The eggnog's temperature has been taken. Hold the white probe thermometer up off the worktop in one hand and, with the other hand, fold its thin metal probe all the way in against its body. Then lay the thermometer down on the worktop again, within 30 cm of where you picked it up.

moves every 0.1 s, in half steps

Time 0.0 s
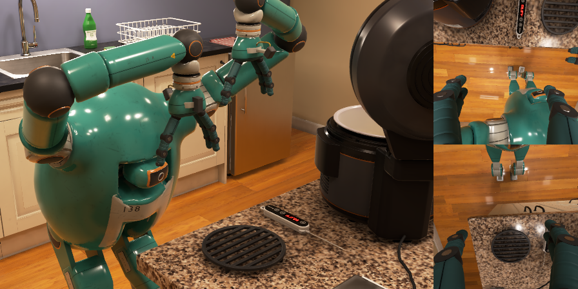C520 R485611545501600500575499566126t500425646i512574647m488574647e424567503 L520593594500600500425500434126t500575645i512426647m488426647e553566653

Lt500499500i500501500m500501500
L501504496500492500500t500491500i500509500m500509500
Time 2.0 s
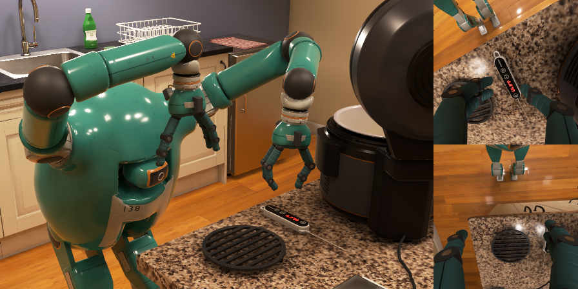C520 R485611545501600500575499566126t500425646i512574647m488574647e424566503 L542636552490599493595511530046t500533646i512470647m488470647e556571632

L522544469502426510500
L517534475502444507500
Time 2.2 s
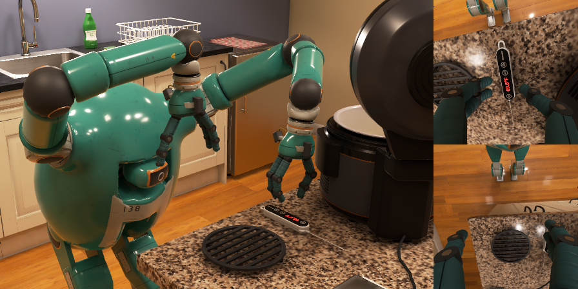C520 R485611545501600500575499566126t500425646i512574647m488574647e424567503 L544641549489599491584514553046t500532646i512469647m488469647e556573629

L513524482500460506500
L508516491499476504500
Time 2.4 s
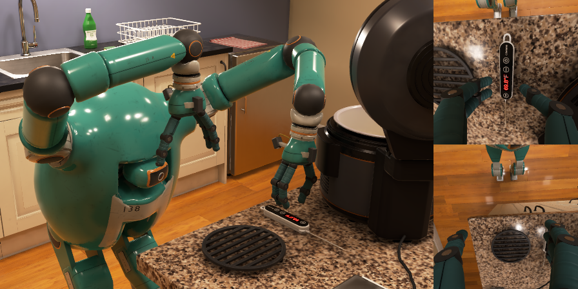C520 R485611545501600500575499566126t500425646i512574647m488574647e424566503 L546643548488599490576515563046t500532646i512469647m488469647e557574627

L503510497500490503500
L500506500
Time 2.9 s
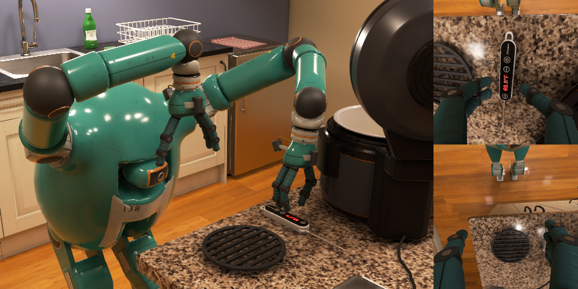C520 R485611545501600500575499566126t500425646i512574647m488574647e424566503 L546644547488599490574516565046t500532646i512469647m488469647e557574627

L497508492
L493516486
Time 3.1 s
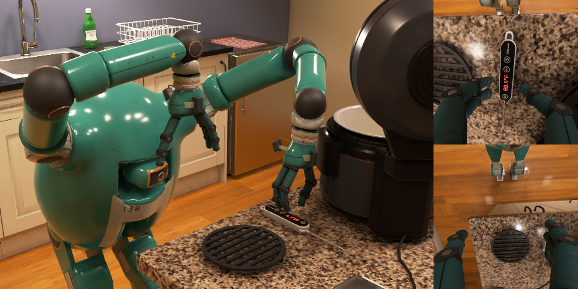C520 R485611545501600500575499566126t500425646i512574647m488574647e424566503 L545645547488599490575516565046t500532646i512469647m488469647e557574626

L495520490
L498522496
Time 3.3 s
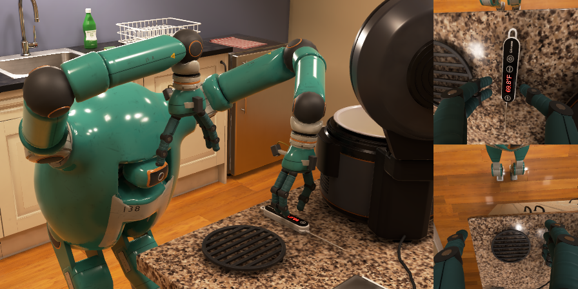C520 R485611545501600500575499566126t500425646i512574647m488574647e424566503 L545647546488599490575516565046t500532646i512469647m488469647e557575625

L500518500
L500512500
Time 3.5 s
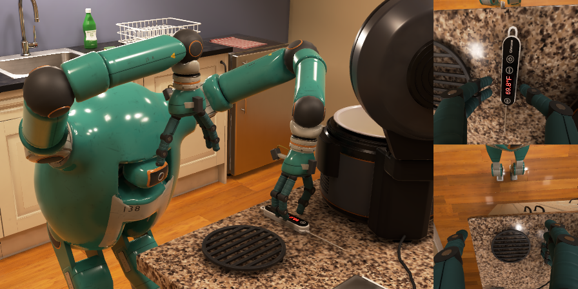C520 R485611545501600500575499566126t500425646i512574647m488574647e424566503 L545649545488599490575516565046t500532646i512469647m488469647e557576624

L500506500
hold
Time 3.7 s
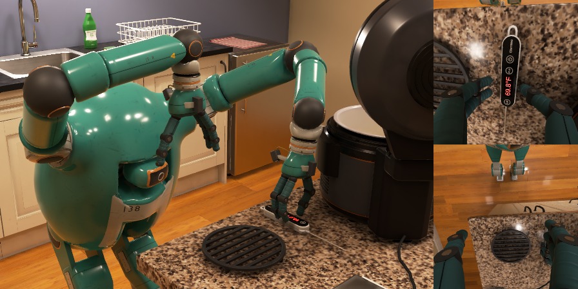C520 R485611545501600500575499566126t500425646i512574647m488574647e424566503 L545650545488599490575516565046t500532646i512469647m488469647e557576624

hold
L500502500
L500504500
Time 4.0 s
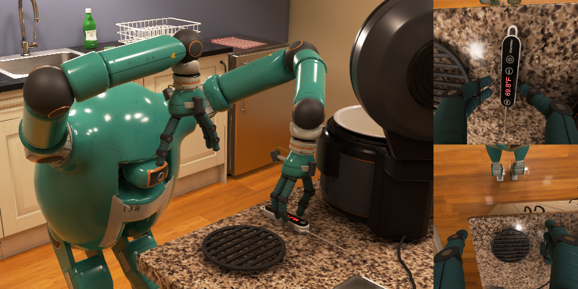C520 R485611545501600500575499566126t500425646i512574647m488574647e424566503 L545650545488599490575516565046t500532646i512469647m488469647e557576624

L500508500
L501510501
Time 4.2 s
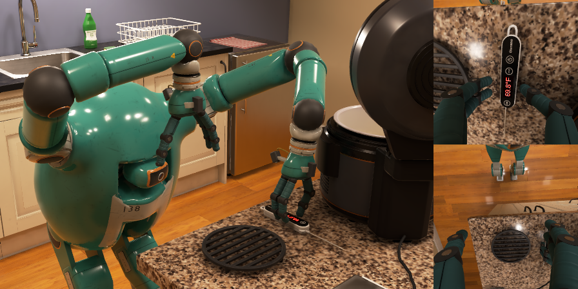C520 R485611545501600500575499566126t500425646i512574647m488574647e424566503 L545651545488599490575516565046t500532646i512469647m488469647e557577624

L500510500
L500508500
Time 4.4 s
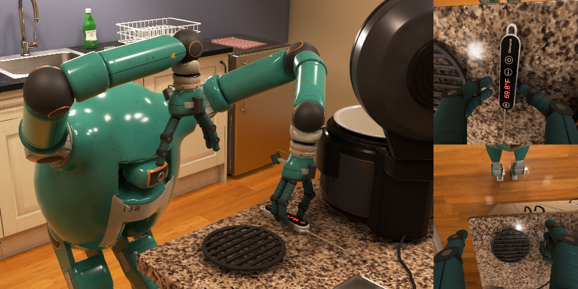C520 R485611545501600500575499566126t500425646i512574647m488574647e424566503 L545652546488599490575516565046t500532646i512469647m488469647e558577624

L500508500
L500508500
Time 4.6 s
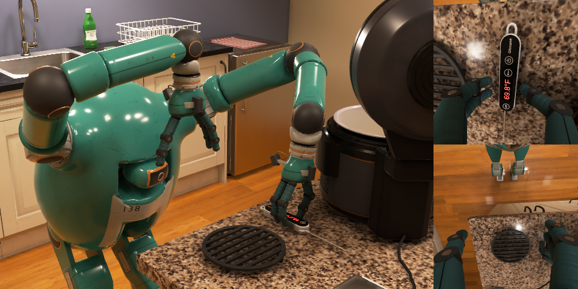C520 R485611545501600500575499566126t500425646i512574647m488574647e424566503 L545653546488599490575516565046t500532646i512469647m488469647e558577624

L500510500
L500500500
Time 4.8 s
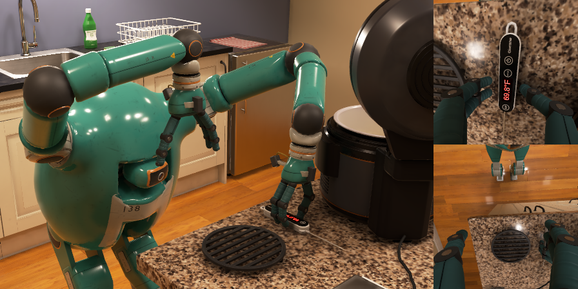C520 R485611545501600500575499566126t500425646i512574647m488574647e424566503 L545653546488599490575516565046t500532646i512469647m488469647e558577624

hold
hold
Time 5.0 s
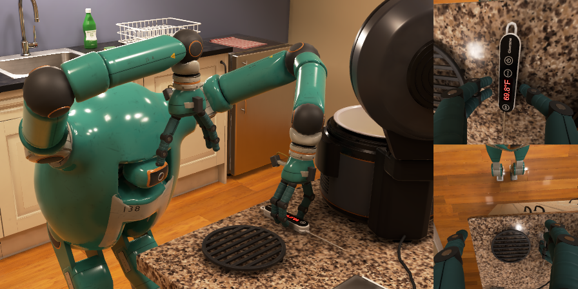C520 R485611545501600500575499566126t500425646i512574647m488574647e424567503 L545653546488599490575516565046t500532646i512469647m488469647e558577624

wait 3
Lt500498500i500502500m500502500
Lt500495500i500506500m500506500
Lt500495500
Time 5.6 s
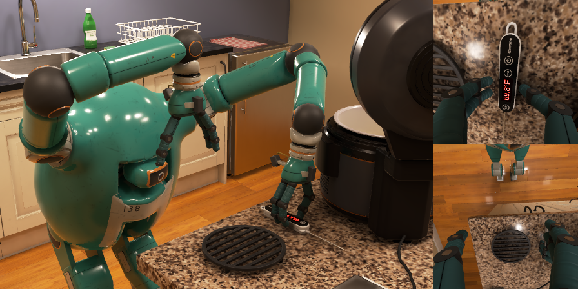C520 R485611545501600500575499566126t500425646i512574647m488574647e424567503 L545653546488599490575516565043t500531646i512471647m488471647e558577624

Lt500494500i500506500m500506500
Lt500494500i500506500m500506500
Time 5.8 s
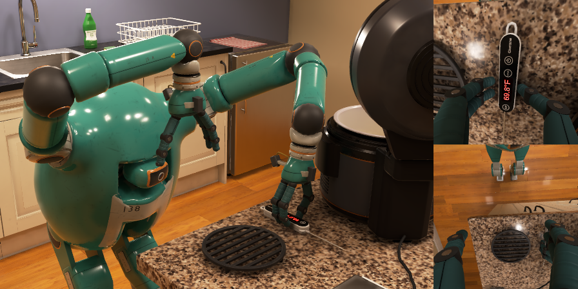C520 R485611545501600500575499566126t500425646i512574647m488574647e424566503 L545653546488599490575516565035t500527646i512475647m488475647e558577624

Lt500494500i500506500m500506500
Lt500494500i500506500m500506500
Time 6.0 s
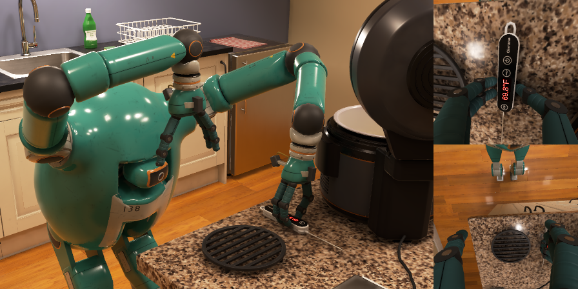C520 R485611545501600500575499566126t500425646i512574647m488574647e424566503 L545653546488599490575516565029t500524646i512478647m488478647e558577624

Lt500497499i500502499m500502499
Lt500485494i500512496m500512496
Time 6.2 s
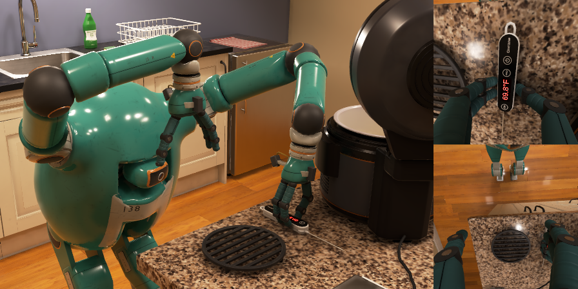C520 R485611545501600500575499566126t500425646i512574647m488574647e424566503 L545653546488599490575516565028t500524646i512478647m488478647e558577624

Lt500473487i500521491m500521491
Rt500501500i500499500m500499500 Lt500466483i500526489m500526489
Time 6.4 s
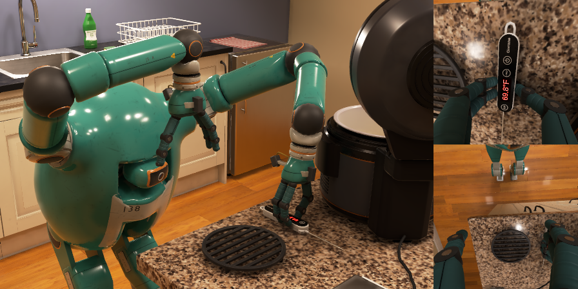C520 R485611545501600500575499566126t500425646i512574647m488574647e424567503 L545653546488599490575516565026t500522645i512479647m488479646e558577624

R511504488500504500500t500510500i500490500m500490500 L500490500t500468483
R527510473500510500500t500512500i500488500m500488500 L500478500i500526489m500526489
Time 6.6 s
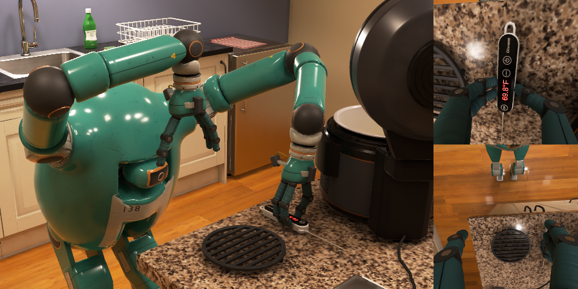C520 R486611544501600500576499566126t500428646i512571647m488571647e424567503 L545653546488599490575516565025t500521645i512480646m488480646e558577624

R548518452500518500500t500511500i500489500m500489500 L497464500
R567524436500522500500t500504501i500498501m500498501 L494454500500504500500t500469484
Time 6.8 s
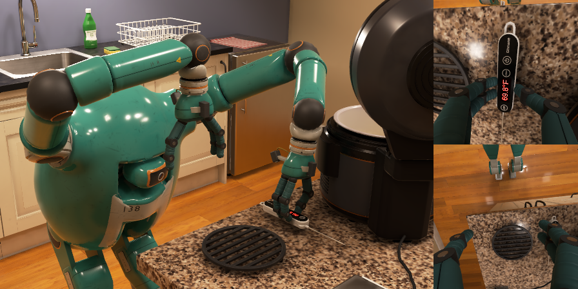C520 R491613539501600500579499561108t500436646i512562647m488562647e426569502 L545649546488599490575516565025t500521645i512480646m488479646e557576625

R576528426500526500500t500495500i500501500m500501500e537520503 L484454497500514497500
R579528423499528501500t500499499i500499499m500499499e543520509 L471462496502524494500
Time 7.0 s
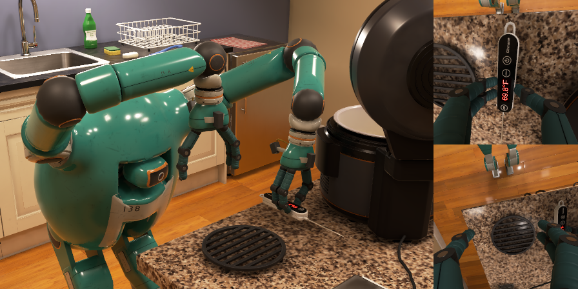C520 R499616531500600501585499553110t500436647i512563648m488563648e431571502 L543644545488599490578515561025t500521645i512480646m488479646e556574625

R576528423497528500500t500502499i500498499m500498499e549524511 L463468497504530496500
R576530423499526499500t500507501i500497501m500497501e553526515 L461470495504532496500
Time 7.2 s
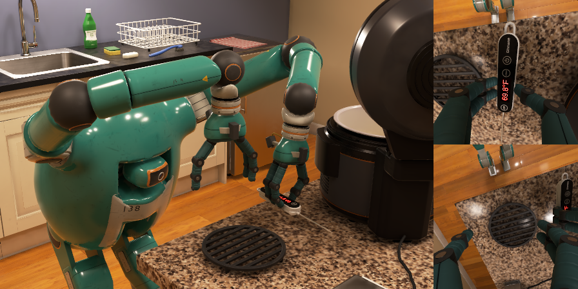C520 R507619523500600500590500544108t500436646i512561647m488561647e436574504 L539640545489599493584513553025t500521645i512480646m488479646e555573623

R578530424499526499500t500521502i500486502m500486502e561528522 L461472495502534494500
R579528429499526499500t500501500i500499500m500499500e569530531 L463470497502532494500
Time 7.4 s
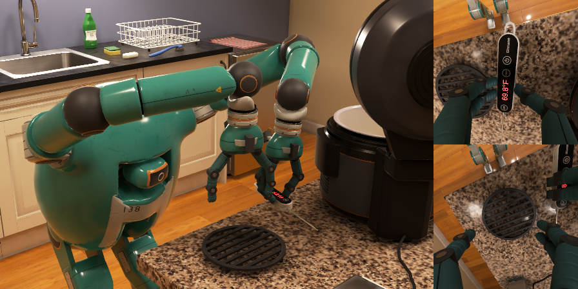C520 R516622514500600500594500535099t500442647i512558648m488558648e443577506 L535637545491599495590511542025t500521645i512480646m488479646e553571621

R576540439499518499500t500506500i500494500m500494500 L469474496503528497500
R569556452t500490498i500507498m500507498 L476482497503520497500
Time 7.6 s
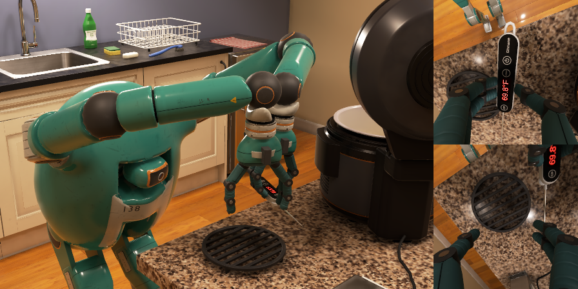C520 R524626507500600500596500527093t500445647i512555648m488555648e450581510 L532634544492600497594509532025t500521645i512480646m488479646e552570619

R548564470 L486490498501512499500
R521558489499500499500
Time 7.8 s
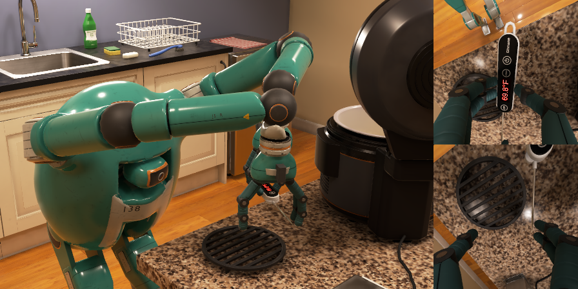C520 R529633504499600500596501527100t500441646i512558647m488558647e456587513 L530633544493600498596508527025t500521645i512480646m488479646e551569618

R504538498
hold
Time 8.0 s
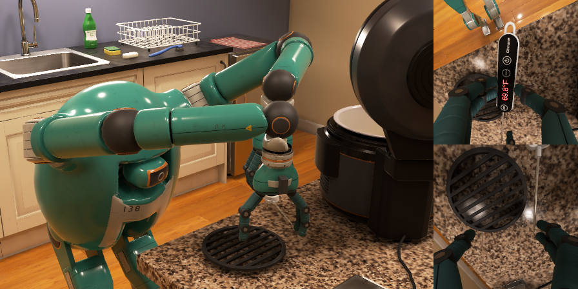C520 R530638503500600500596500527104t500439646i512560646m488560646e456589511 L530633544492600498596508527025t500521645i512480646m488479646e551569618

R500502500
hold
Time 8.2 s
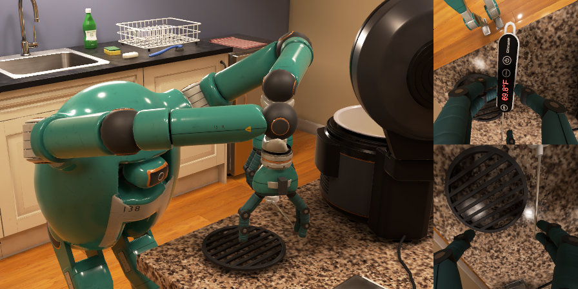C520 R530638503500600500596500527104t500439646i512560646m488560646e456589511 L530633544492600498596508527025t500521645i512480646m488479646e551569618

hold
R491500498
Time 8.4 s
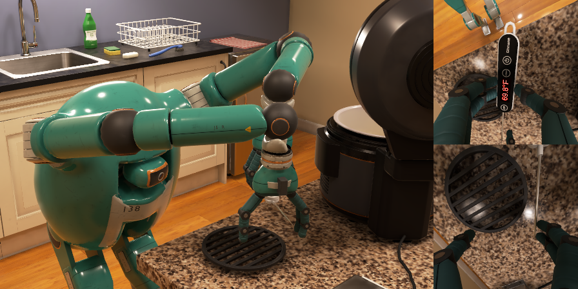C520 R530638503500600500596500527104t500438646i512560646m488560646e456589511 L530633544492600498596508527025t500521645i512480646m488479646e551569618

R478500494
R465500491e461486471
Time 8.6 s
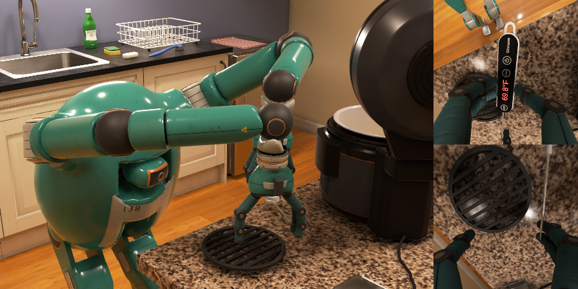C520 R527638503500600500596500527104t500438646i512560646m488560646e454588509 L530633544492600498596508527025t500521645i512480646m488479646e551569618

R457500488
R445498489
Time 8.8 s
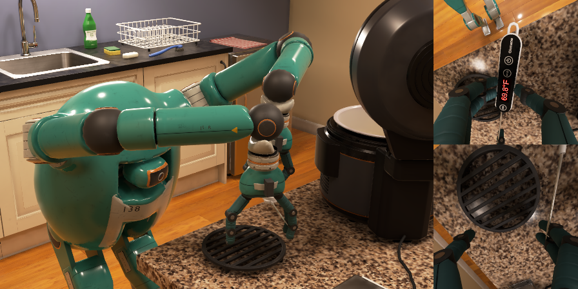C520 R522638501500600499596500527106t500438646i512564645m488560646e449587506 L530633544492600498596508526025t500521645i512480646m488479646e551569618

R436500491
R432500496i500494502
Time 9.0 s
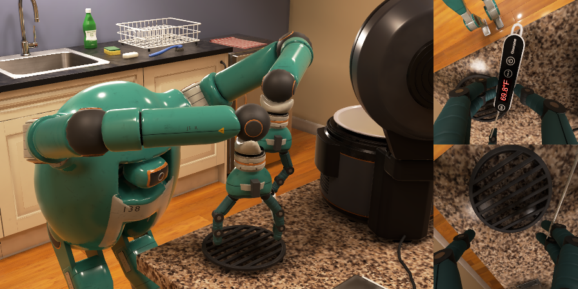C520 R515638500500600499596500526108t500438646i512567645m488560646e442586501 L529633544492600498597508524025t500521645i512480646m488478647e551569618

R435500504i500492502 Lm500529488
R436498515i500491503e437486474
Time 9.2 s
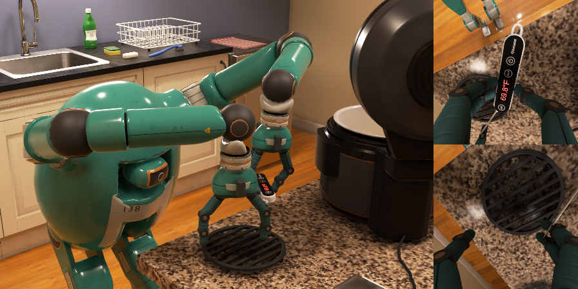C520 R509638501500600499597500526108t500438645i512566645m488560646e435585498 L529633544492600498597508524025t500521645i512480646m488478646e551569618

R432500525i500489503e439484478
R431498538i500489503e441484482
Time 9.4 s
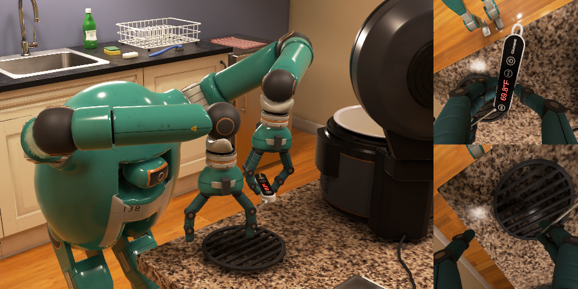C520 R502638504500600499597500526107t500438645i512564646m488560646e429583495 L529633544492600498597509524025t500521645i512480646m488478646e551569618

R437498551i500489502e447484488
R444498563i500490502
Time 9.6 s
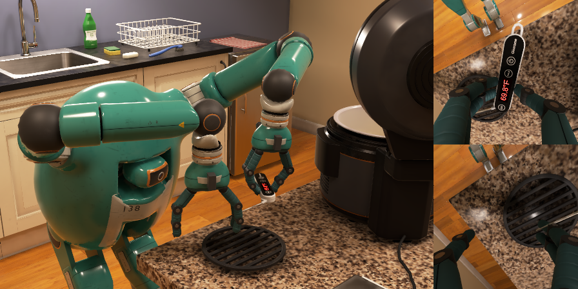C520 R495638510500600499597500526105t500438645i512561647m488560646e423581494 L529633544492600498597509524025t500521645i512481646m488478646e551569618

R452500575501500501500
R464500583503502497500
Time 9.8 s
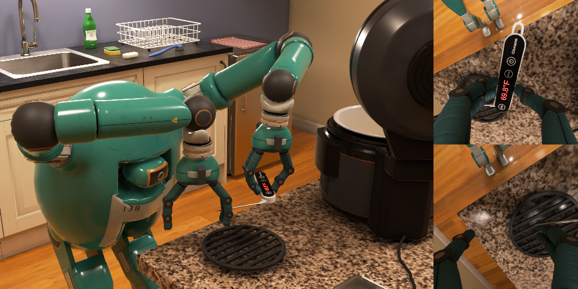C520 R491638518500600499597500524103t500438645i512557648m488560646e420580494 L529633544492600498597509524025t500521645i512481646m488478647e551569618

R477502589504504490500
R491504588503506487500e501484508
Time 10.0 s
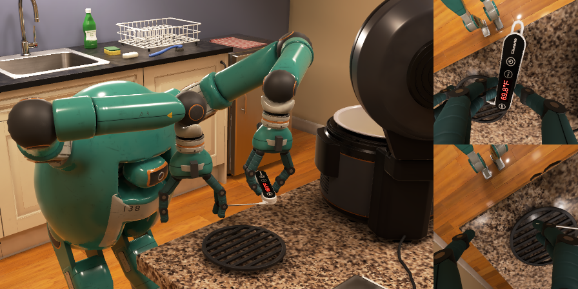C520 R489639527505600500598495522101t500438645i512553648m488560646e418579494 L530633545492600499597508524025t500521645i512481646m488478647e551569618

R504504586503508487500i500502499e515482513
R516502578505506488500i500503499e526486515
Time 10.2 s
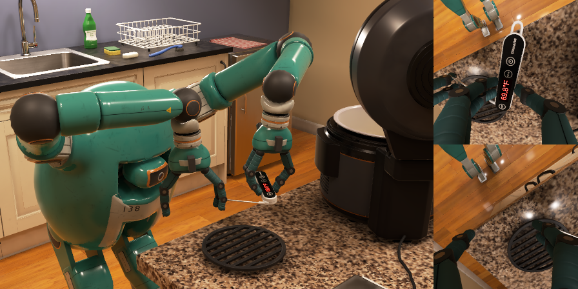C520 R489639535509600501598491518101t500438646i512552648m488560646e420577495 L530633545492600499597508525025t500521645i512481646m488478647e551569618

R523502571504506490500i500506499
R525504559502504491500i500508499
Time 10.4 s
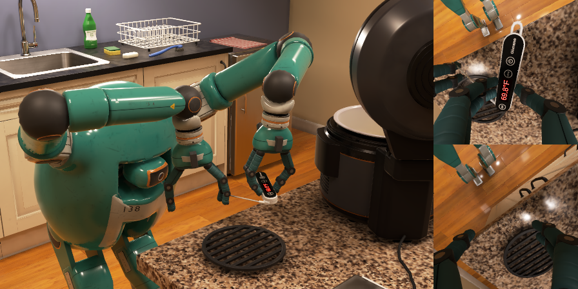C520 R492640542513599501598487515101t500438646i512553648m488560646e423576497 L530633545493600499597507525025t500521645i512481646m488478647e551569618

R527502548502502491500i500509498
R525500535501502493500i500510498
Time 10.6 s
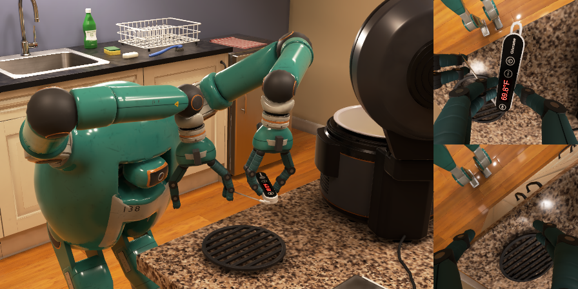C520 R494640546515599502598484513101t500438646i512554648m488560646e426575498 L530633545493600499597507525025t500521645i512481646m488479647e551569618

R521500524501502496500i500511498
R515500516i500511498 L497498497
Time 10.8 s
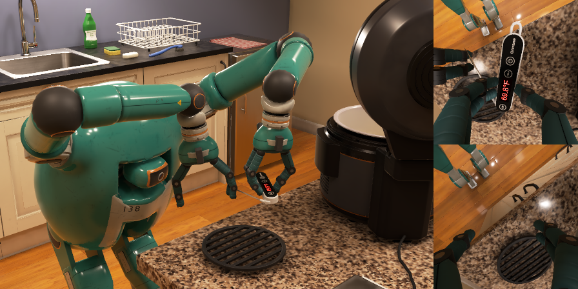C520 R496640548516599502598484512102t500438646i512556647m488560646e428575499 L530633544493600498596507525025t500522645i512481646m488479647e551569618

Ri500511498
Ri500511497
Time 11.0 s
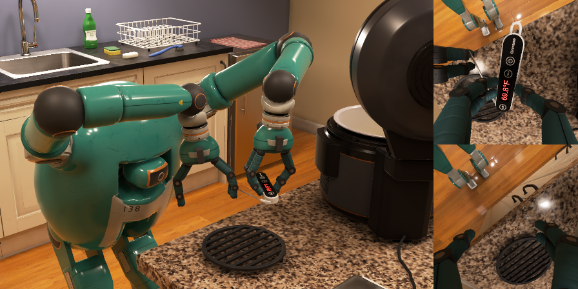C520 R496640548516599502598483512103t500438646i512557647m488560646e429575499 L530633544493600498596507525025t500522645i512481646m488479647e551569618

Ri500512497
hold
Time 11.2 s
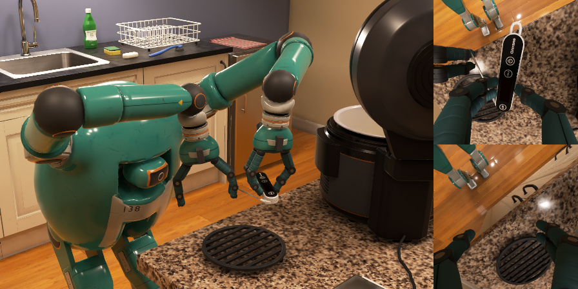C520 R496640548516599502598483512104t500438646i512559647m488560646e429575499 L530633544493600498596507526025t500522645i512481646m488479647e551569618

R506500502i500511497
R513500506500500497500
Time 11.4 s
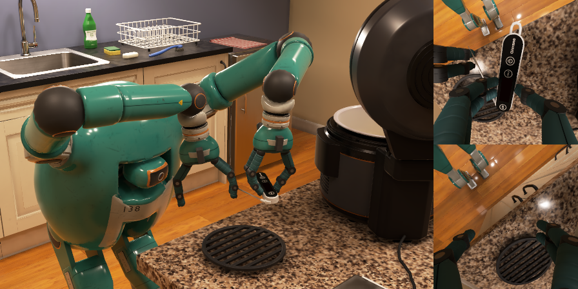C520 R496640548517599502598483512104t500438646i512560647m488560646e429575499 L530633544493600498596507526025t500522645i512481646m488479647e551569618

R523500513
R532500518500500497500 Li500524490
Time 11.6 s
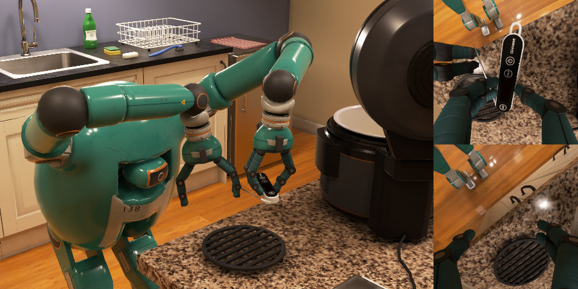C520 R498640550518598502598482512105t500438646i512560646m488560646e430575500 L530633544493600498596507526025t500522645i512481646m488479647e551569618

R540500522e534496519
R542500521501500496500i500510498e534494522
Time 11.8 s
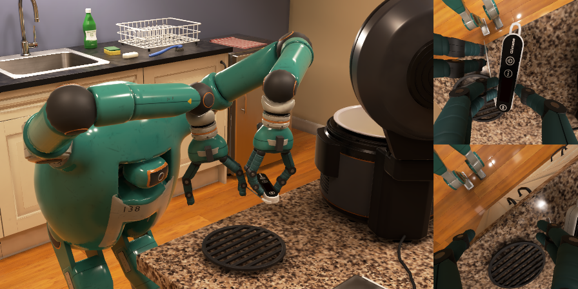C520 R502640552518598502598482512105t500438646i512560646m488560646e434575502 L530633544493600498596507526025t500522645i512481646m488479646e551569618

R541500517
R536500513
